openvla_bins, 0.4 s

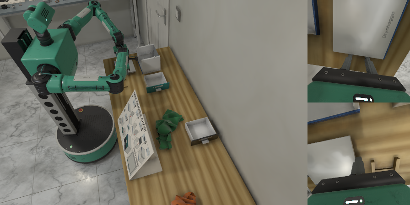R -217 -236 1647, 3 61 79, 27 75 -60, 0. L -274 -383 1768, 4 64 76, -96 24 -16, 40. Base. Camera 1148, -4 -63 -78

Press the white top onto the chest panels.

127 114 110 128 128 128 1 127 114 111 128 128 128 93 128 128 128
